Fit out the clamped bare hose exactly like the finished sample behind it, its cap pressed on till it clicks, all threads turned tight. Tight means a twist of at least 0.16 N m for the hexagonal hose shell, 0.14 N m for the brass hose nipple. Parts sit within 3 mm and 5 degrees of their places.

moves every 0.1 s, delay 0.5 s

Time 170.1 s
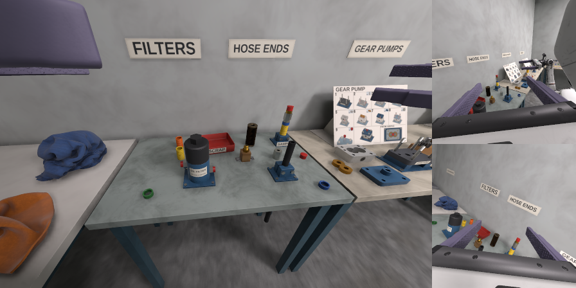C533 R594514335439507579575475561128e621581263 L475501283576507565565489425128e389560259

hold
B501500496
B504500484
B507500468
R501500500 L501500501 B511500454
B514499443
R501500500 B515499435
R501501500 B516499431
R501500499 B516499431
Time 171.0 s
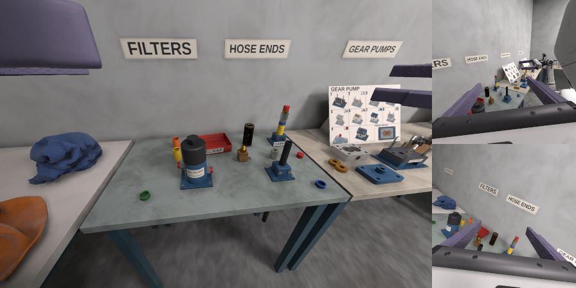C532 R595516335439507579576475560128e622583265 L475503285576507564564489424128e389562259

B515499435
B513499443
B510499455
R499500500 B507500469
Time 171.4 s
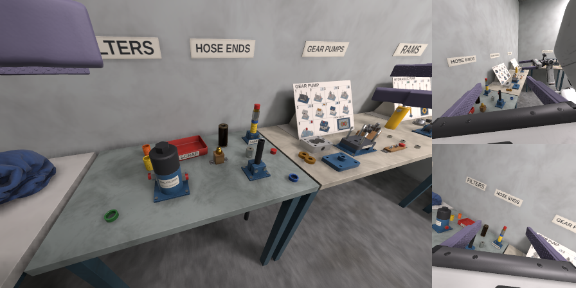C533 R595511338441507580577475559128e618578268 L473498290578507563563489423128e386557264

B504500484
R498500501 L499500499
hold
hold
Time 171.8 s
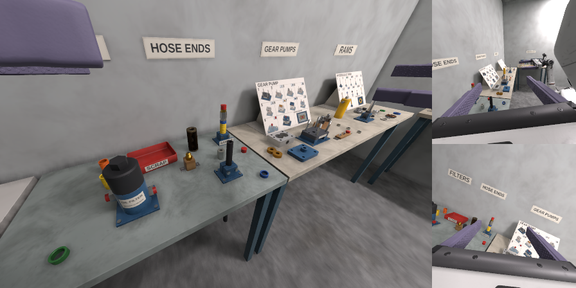C533 R595512334440507580576475560128e619579264 L474499285577507563564489424128e387559259

hold
hold
L500499500
R500496500e500496500 L500496500e500496500
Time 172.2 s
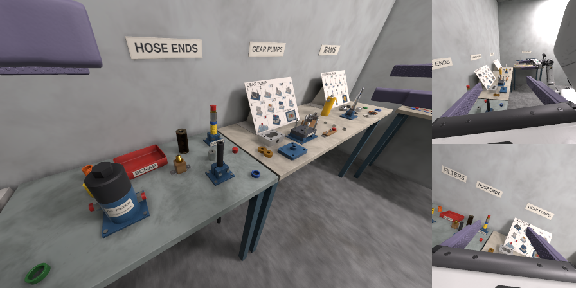C532 R592514342438507578575475562128e620580271 L473500290575507565566489426128e387560264

R500489500e500489500 L500489500e500489500
R500481500e500481500 L500482500e500482500
R500476500e501476500 L500477500e500476501
R500474500e502474501 L500474500e500474501
R500476500e501476500 L500475500e500475501
R500478500e501478500 L500477500e500477500
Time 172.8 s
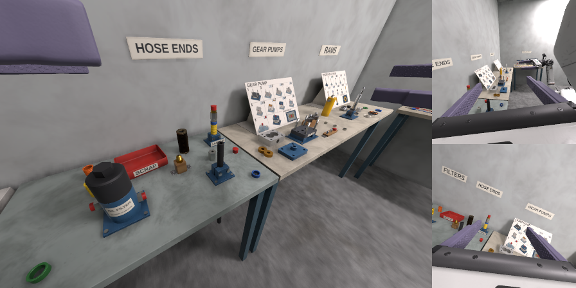C532 R592513342438507578575475562128e620580271 L473500290575507565566489426128e387559265

R500479500e500480500 L500480500e500480500
R500479500e500480500 L500480500e500480500
R500480500e500480500 L500480500e500480500
R500481500e499481500 L500481500e500481500
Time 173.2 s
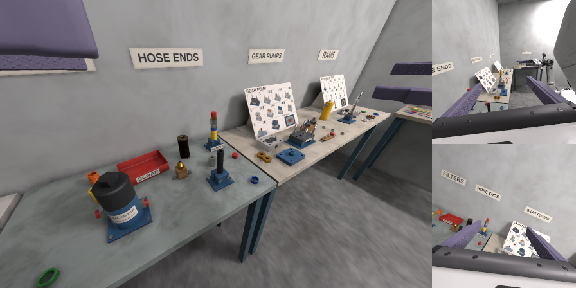C533 R590507340438507578575475561128e618574269 L470494287576507565566489425128e385553263

R500481500e499481500 L500480500e500481500
R500483500e498483500 L500482500e500483499
R500489500e497488499 L500488500e500490498
R500496500
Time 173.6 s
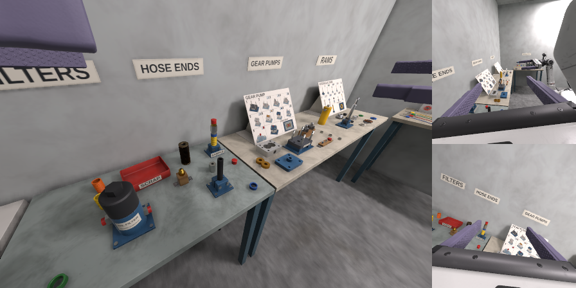C532 R594511336438507578575475561128e622578265 L474498284576507565566489425128e388557259

L500500500
hold
hold
hold
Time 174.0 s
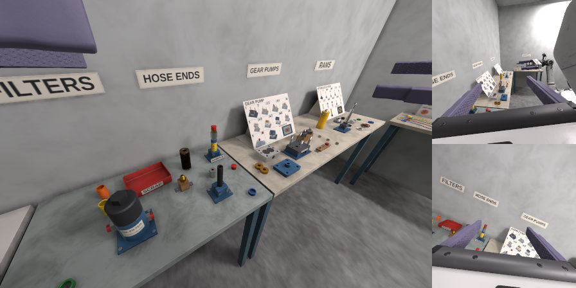C533 R594512335439507579575475561128e622579264 L474499284576507565565489425128e388558260

L495506504499499501460
L488514509497497502460
L478524516494494503460
L471532521492492504500
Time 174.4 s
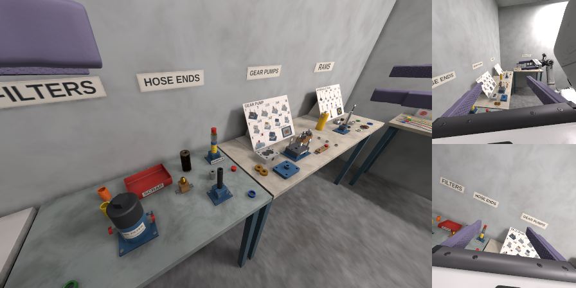C532 R594512338438507578575475561128e622579266 L475498286576507565565489425128e389558261

L468538522491491505500
L467540522491491506460e494522476
L466540521491491506468e495520476
L466540521490491505500e495518476
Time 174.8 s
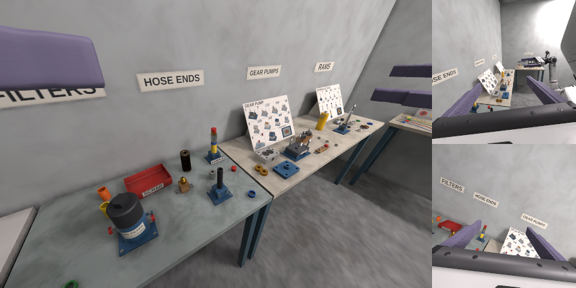C532 R594512338438507578575475561128e622579266 L471503289573511567568488428128e388560259

L467541520490491505500e496515477
L467541519491491506500e496513477
L467542519491490506500e497512478
L467542518491490506500e498510480
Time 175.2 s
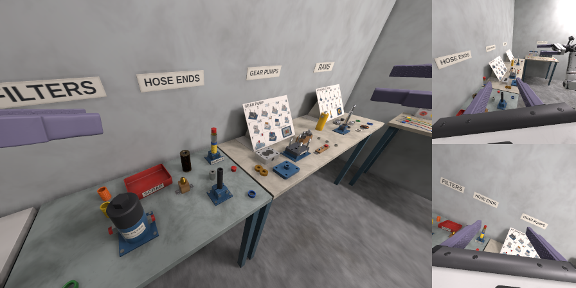C532 R594512338438507578575475561128e622579266 L457520298563525574578485439059e385570249

L468542518491491506500
L468542517491491505500
L469542517491491505500
L469543517491491506500
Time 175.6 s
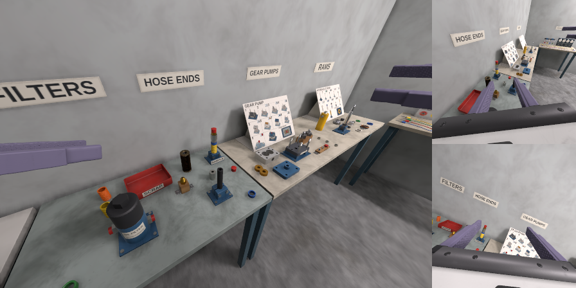C532 R594512338438507578575475561128e622579266 L440540308548542577587483454056e383580235

L469543516491491506500
L470543516491490505500e502504495
L471544516491490505500e503504499
L472545515491491506500e503504500
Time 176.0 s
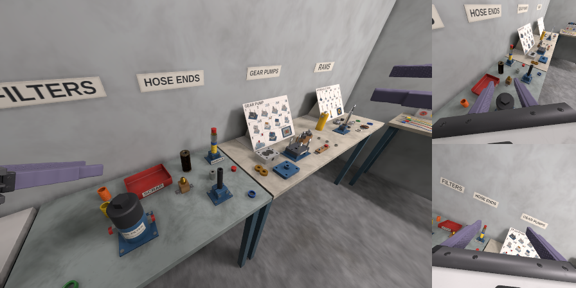C532 R594512338438507578575475561128e622579266 L426559316534556575594485468056e382583228

L473545514491491506500
L475545514491491505500
L478544512492491505500
L483540510493492505500
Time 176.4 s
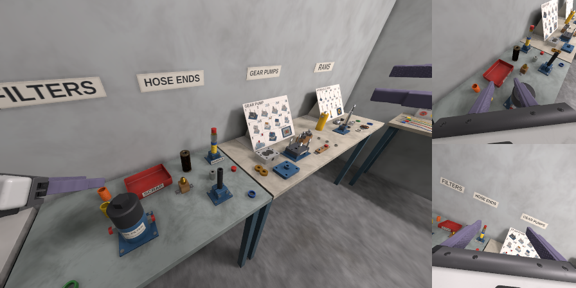C532 R594512338438507578575475561128e622579266 L415576323521567571598489482056e382584225

L489530506495495503500
L495518502497497502500
L498509500
hold
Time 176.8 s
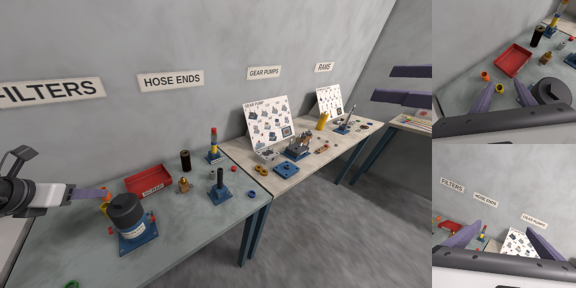C532 R594512338438507578575475561128e622579266 L403596329506578563600495496056e384586226

hold
hold
hold
hold
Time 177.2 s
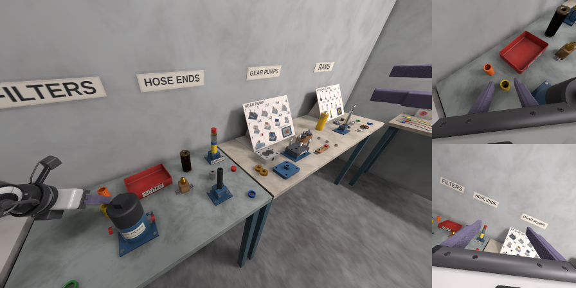C532 R594512338438507578575475561128e622579266 L399608331498582558600500503056e386588227

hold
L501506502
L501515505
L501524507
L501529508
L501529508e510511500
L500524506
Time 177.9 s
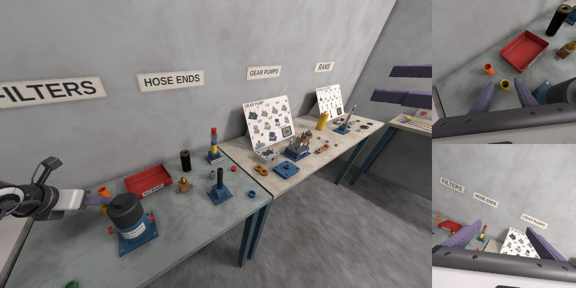C532 R594512338438507578575475561128e622579266 L399608331498582558600500503056e386588227

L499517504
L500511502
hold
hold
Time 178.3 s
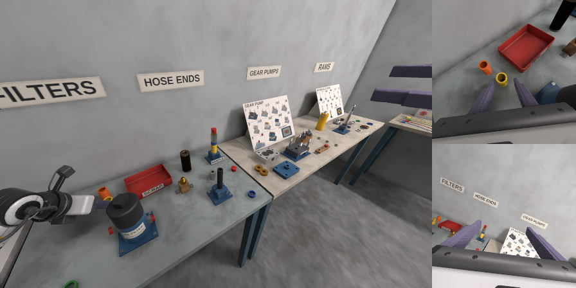C532 R594512338438507578575475561128e622579266 L399619334498582557600500503056e388591226

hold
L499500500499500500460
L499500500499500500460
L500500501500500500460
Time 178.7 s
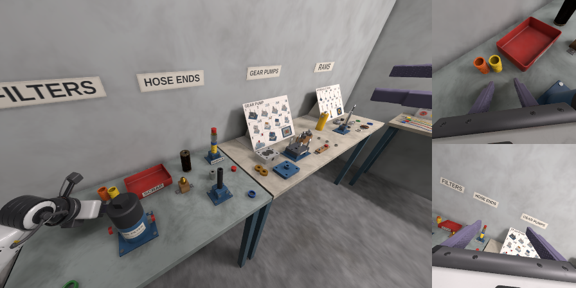C532 R594512338438507578575475561128e622579266 L399626336498582558600500503056e391593226

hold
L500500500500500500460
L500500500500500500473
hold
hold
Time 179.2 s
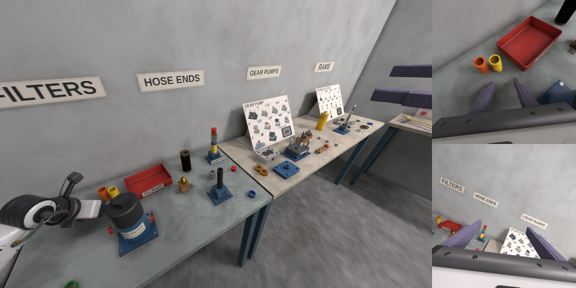C532 R594512338438507578575475561128e622579266 L399626336498582557600500503056e391593227

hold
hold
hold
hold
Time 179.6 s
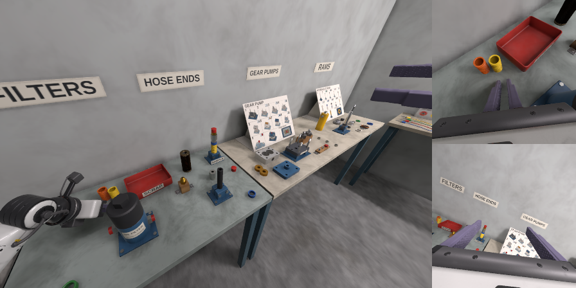C532 R594512338438507578575475561128e622579266 L399626336498582557600500503016e391593227

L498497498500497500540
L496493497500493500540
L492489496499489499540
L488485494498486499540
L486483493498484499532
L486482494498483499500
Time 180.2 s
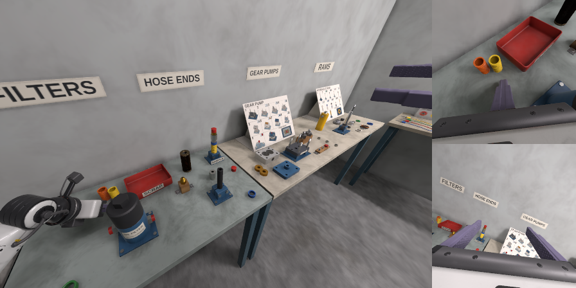C532 R594512338438507578575475561128e622579266 L399626336498582557600500504000e391593226

L487482496498483499500e499493514
L489481499498483499500e495487517
L492482503498483499500e496484522
L496484509498483499500e499483527
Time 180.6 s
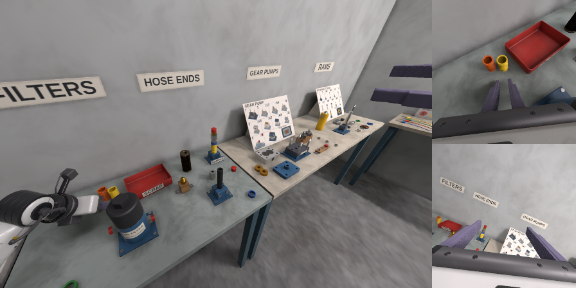C532 R594512338438507578575475561128e622579266 L396621334490583555598499519034e391593228

L502488513498483499500e504484531
L506491515498483499500e509485533
L509495516498483499500e512485532
L510498517498483499500e513484531
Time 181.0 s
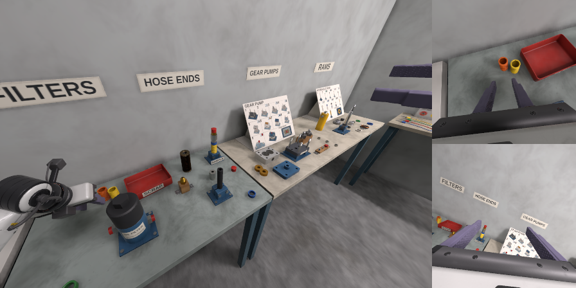C532 R594512338438507578575475561128e622579266 L390612333477585548589498546045e390588236

R500500500 L511500516499483499500e515485530
L512502515499483498500e516485528
L511503514499484499500e516484525
L510503513499487499500e515484522
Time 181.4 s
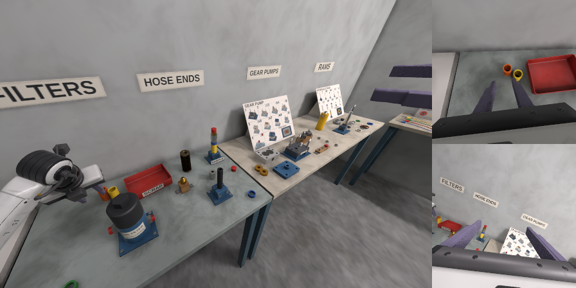C532 R594512338438507578575475561128e622579266 L390608338468586539575498566045e392583247

L508503508499491499500e510488515
L505502504500494499500e505493508
L502501502500497500500
hold
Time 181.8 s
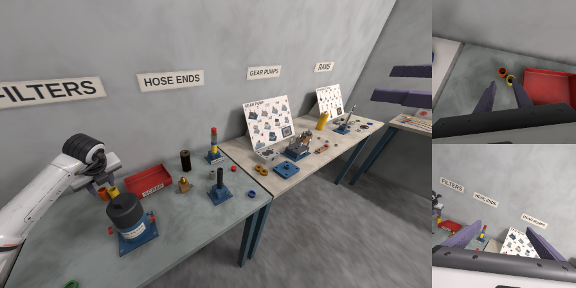C532 R594512338438507578575475561128e622579266 L395608344461588527555499583045e398576260

hold
hold
hold
hold
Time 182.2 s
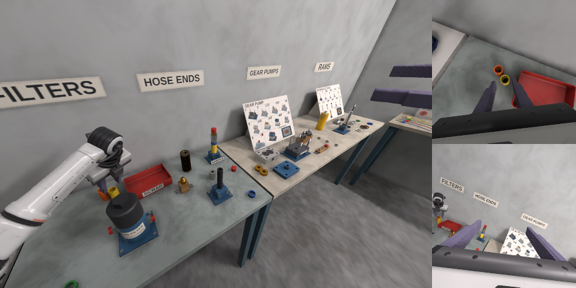C532 R594512338438507578575475561128e622579266 L398609348458589519541500591045e403570267

hold
L498506501
L496513502e497500498
L495520503e494497497
L494524503e492495497
L494524503e493495497
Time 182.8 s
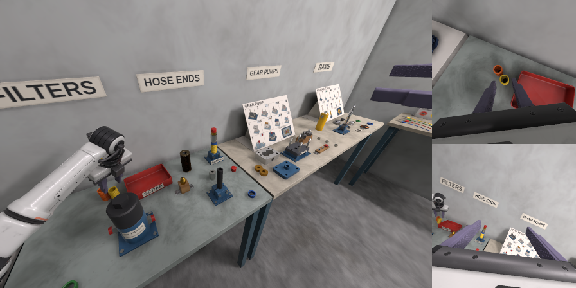C532 R594512338438507578575475561128e622579266 L399609349458589519541500591045e404570268

L495521502e495497498
L497515502e497498498
L498509501e498498499
L499504501
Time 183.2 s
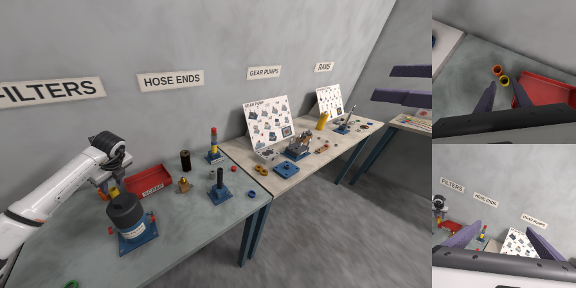C532 R594512338438507578575475561128e622578266 L397614349458589519541501591045e402570267

hold
hold
L501500500500500500460
L500500500500500500460
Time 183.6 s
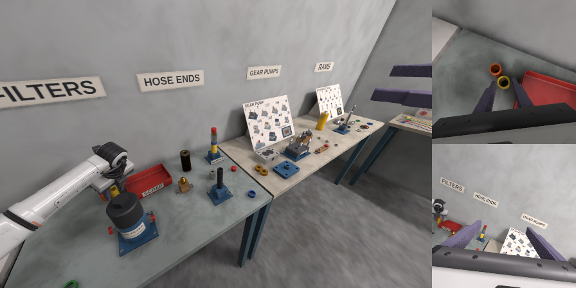C532 R594512338438507578575475561128e622578266 L395623350458589519541501591045e400568267

L500500500500500500460
hold
L500500500500500500490
L500500500500500500490
L500500500500500500490
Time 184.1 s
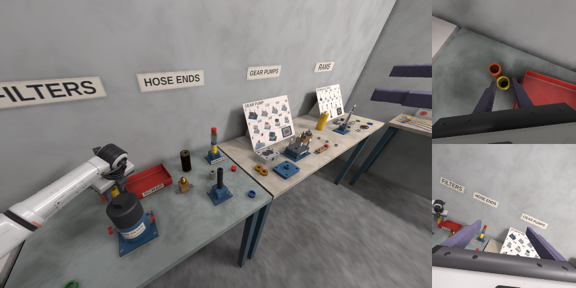C532 R594512338438507578575475561128e622579266 L395624351458589519541500591045e400568267

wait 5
L501491500
L504481500500501500500
L513472501500504500500e494483502
L522467502500509500500e494480504
L528470502500513500500
L532477503499516499500
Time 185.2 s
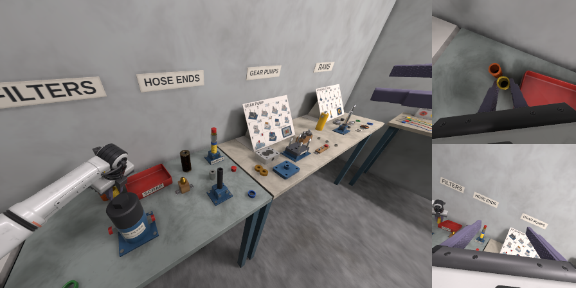C532 R594512338438507578575475561128e622579266 L395624351458589519541500591031e400568267

L533481503499518500500
L535483504500518500500
L536486503500518499500
L537487503500519499500
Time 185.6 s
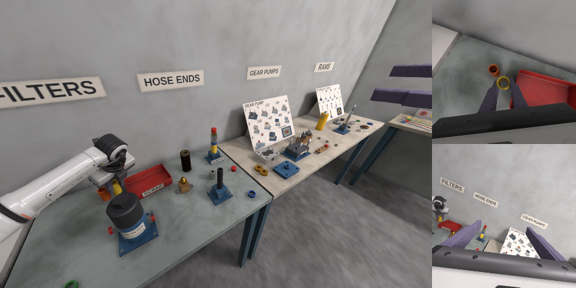C532 R594512338438507578575475561128e622579266 L400613351459588522547500588031e398562268

L537487503500518500500
L537488503500518500500
L538489503500518500500
L538490503500518500500
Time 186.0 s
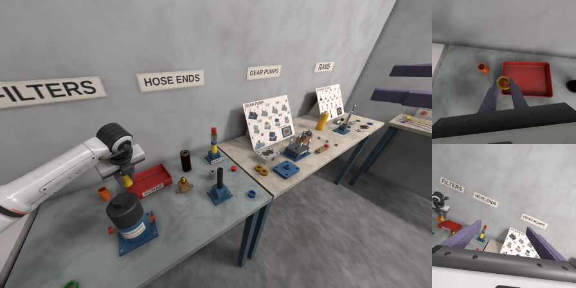C532 R594512338438507578575475561128e622578266 L415604352466589532568500573031e398559269

L538490503500518499500
L538490502500518499500
L538490501500518500500
L539491502500518500500
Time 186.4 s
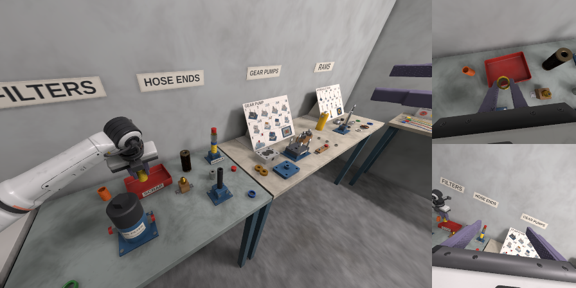C532 R594512338438507578575475561128e622578266 L431598354476589540586500551031e400557271

L538491502500518499500
L538491501500518499500
L539491500500518500500
L539491500500519500500
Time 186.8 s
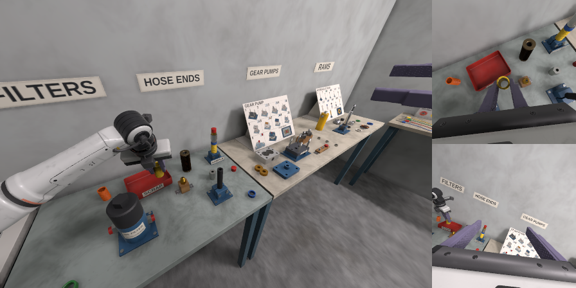C532 R594512338438507578575475561128e622578266 L448593355488589545597500525031e404555274

L538490501500519500500
L537490500501518499500
L536491499501517499500
L532492499500515500500
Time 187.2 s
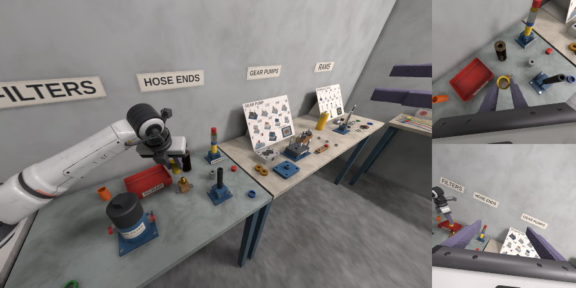C532 R594512338438507578575475561128e622578266 L465589355501589546600500498031e410553277

L523495499500511500500
L514498499500506500500
L506499500500503500500
hold
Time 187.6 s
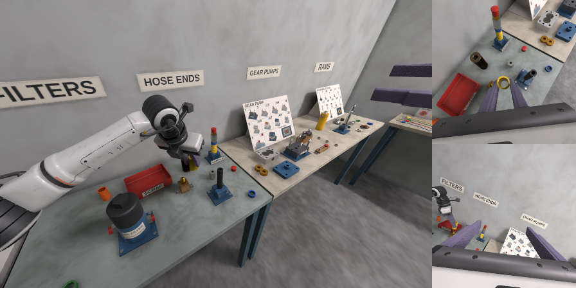C532 R594512338438507578575475561128e622578266 L482585355514589544595500469031e417550281

L500500500
hold
hold
hold
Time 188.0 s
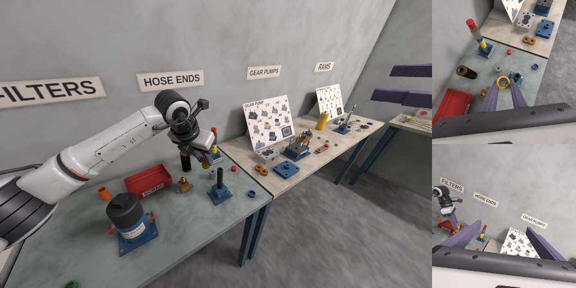C532 R594512338438507578575475561128e622578266 L493583355521589541589500454031e423548283

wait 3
L508500500
L517501500
L524502499
L525503500
L519503500
L510503500
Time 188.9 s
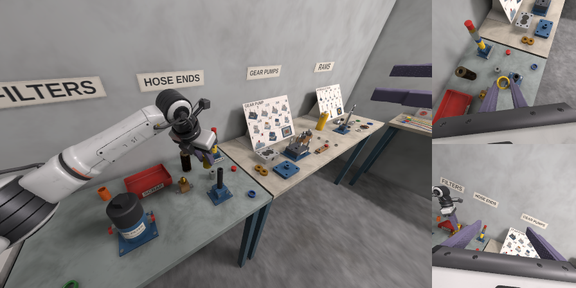C532 R594512338438507578575475561128e622578266 L493583355522589541588500453031e423548283

L504505500
L501508500
L500510500
L500512500
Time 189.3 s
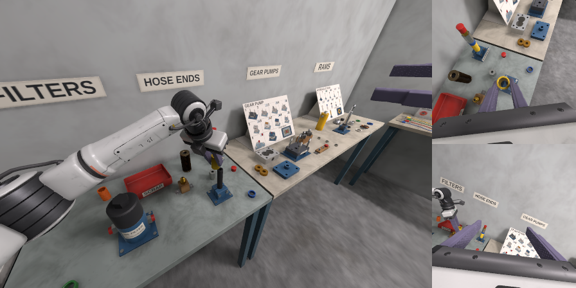C532 R594512338438507578575475561128e622578266 L502584355521589540588500453031e430547285

L500521500
L500531500
L500535500
L500535500
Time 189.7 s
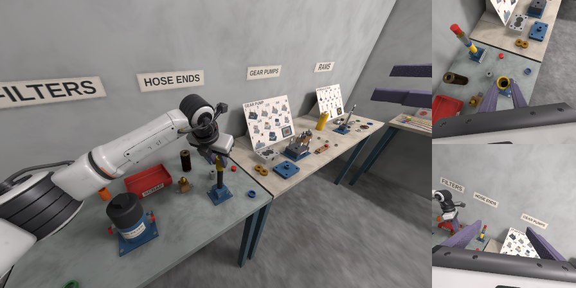C532 R594512338438507578575475561128e622578266 L505586355522589541588500453031e432548285

L500531499
L500525500
L500517500e500512496
L499511500
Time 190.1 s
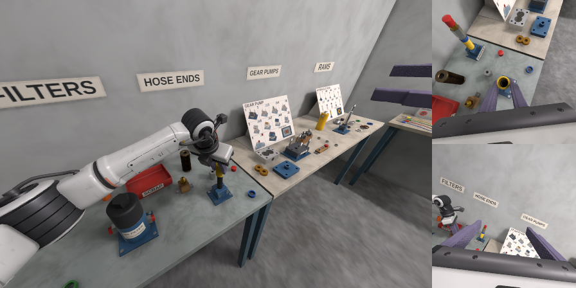C532 R594512338438507578575475561128e622578266 L505595355522589541588500453031e432553284

L500505500
hold
hold
L500500500
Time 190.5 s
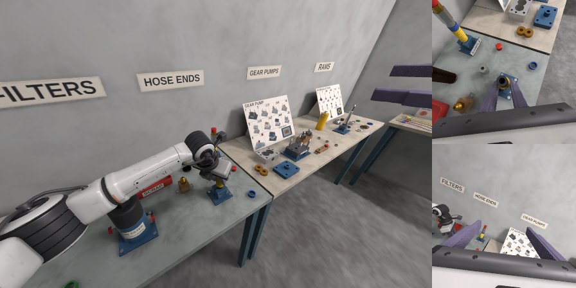C532 R594512338438507578575475561128e622578266 L505609354522589541588500453031e431560283

hold
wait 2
L500500500500500500526
hold
hold
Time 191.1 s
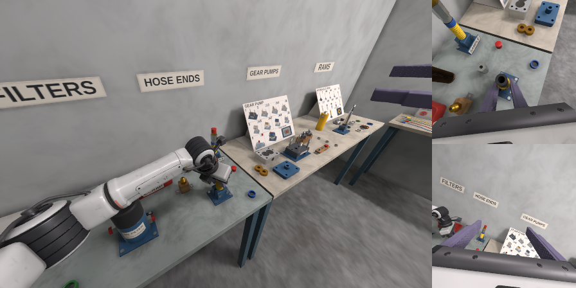C532 R594512338438507578575475561128e622579266 L505612355522589541588500453031e431562282

hold
R500500500500500500460
R497507501498501500460 L498496496
R492516503496502499460 L494491490
R484528505493504498500 L488481481
R478540506489505497500 L484473472501501499500
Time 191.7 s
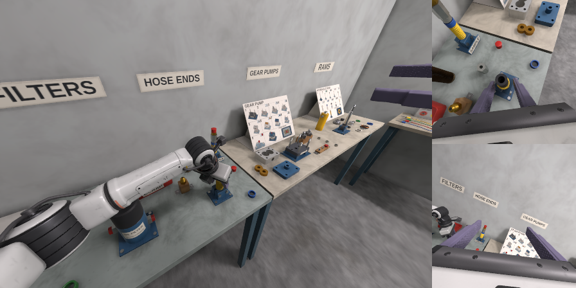C532 R594512338438507578575475561128e622579266 L505612354522589541588500453057e431562282

R475547507487506497500 L479469467502501498500
R474550508487506497460 L476468467502501498500
R475550508487506496464 L474470468502502499500
R475550507487506496500 L471472468502502499500
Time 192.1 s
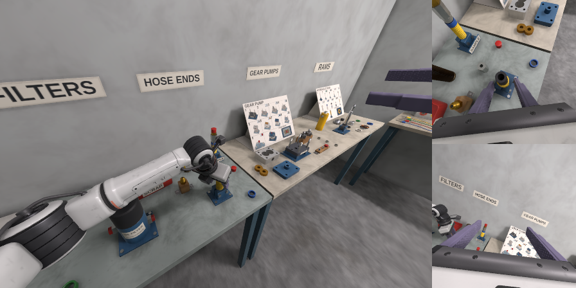C532 R593515338440510579576477561128e621580266 L504610352522589541588500453057e429562282

R475549507487506497500 L468473469502502498500
R475549507487506497500 L466474470502502498500
R475549507487506496500 L465475472502502499500
R475548507487506496500 L464475472503502499500
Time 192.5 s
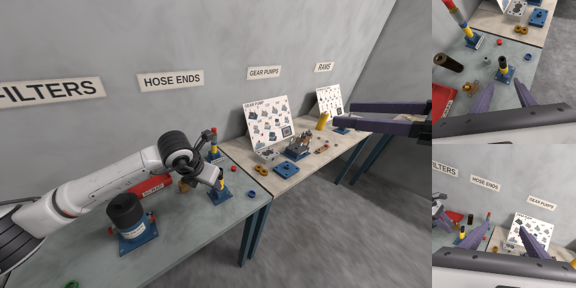C532 R582535342448526581581484557088e618587260 L495597339524587544588500452057e414560278

R476549506487507497500 L463476473503502498500
R475549506487507497500 L463477473502502498500
R475548506487506497500e499493520 L465478474502502499500
R476548506487506497500e492498525 L468479477502502499500
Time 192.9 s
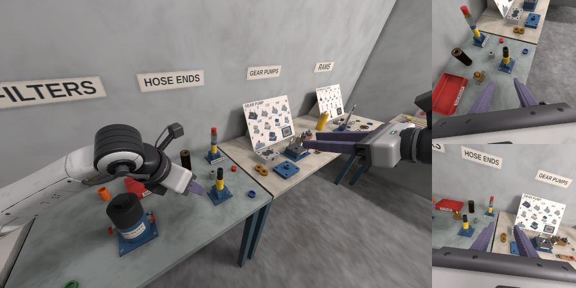C532 R570560345459547578586491551056e618590255 L480583324528584547586500449057e394556266

R475548506487506497500e485503527 L476484483501501499500
R474548506487506497500e478509527 L484490489
R476547505487506497500 L492496494
R477543504488505497500
